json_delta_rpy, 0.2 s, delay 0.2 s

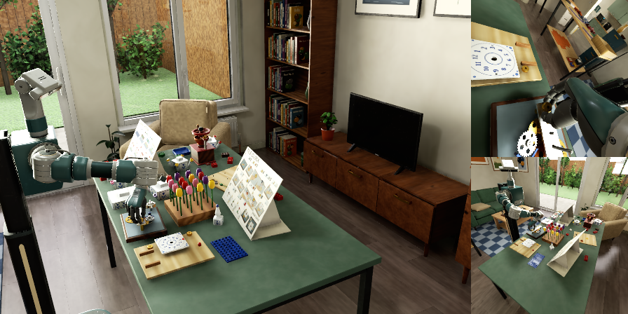R 379 -67 841, 0 1 -100, -71 -71 -1, 17, tips 15 31 125, 24 63 126, 6 63 125, -10 41 66, -21 39 60. Base. Camera 90 -1713 1787, 39 84 -38, 90 -43 -4

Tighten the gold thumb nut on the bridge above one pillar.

{"arm": {"position": {"x": 0.3, "y": 0.2, "z": 0.3}, "rotation": {"roll": 0.1, "pitch": 0.1, "yaw": -23.9}, "grip": 0.00, "index": {"index_x": -0.2, "index_y": -1.4, "index_z": -0.5}, "ring": {"ring_x": 0.0, "ring_y": 0.1, "ring_z": -2.1}, "little": {"little_x": 0.1, "little_y": -0.7, "little_z": -1.4}}}
